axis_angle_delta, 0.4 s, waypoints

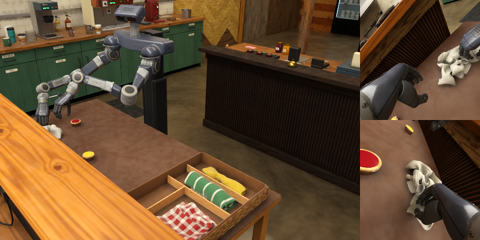R 650 -161 14, 4 -1 -100, 53 85 1, 12, tips 15 36 122, 21 61 124, 4 64 124, -13 63 121, -28 65 109. L 628 66 156, 3 3 -100, -99 15 -3, 37, tips 15 -21 125, 21 -73 126, 4 -73 126, -13 -74 122, -27 -75 110. Base. Camera 1336 1753 964, -63 -64 -44, -71 70 0

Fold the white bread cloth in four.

right position: 0.2 0.4 0.0; rotation: 0.47 -0.26 0.84 0.4; gripper: 0.0; thumb: 0.1 1.6 -0.4; index: -0.1 -1.1 -0.3; middle: 0.0 -0.8 -0.1; ring: 0.0 -0.6 0.0; little: 0.0 -0.6 0.0
left position: 0.0 0.0 0.0; rotation: -0.88 -0.48 0.01 0.2; gripper: 3.8; thumb: 0.0 0.0 0.0; index: 0.0 0.0 0.0; middle: 0.0 0.0 0.0; ring: 0.0 0.0 0.0; little: 0.0 0.1 0.0
base: 0.0 0.0 0.0
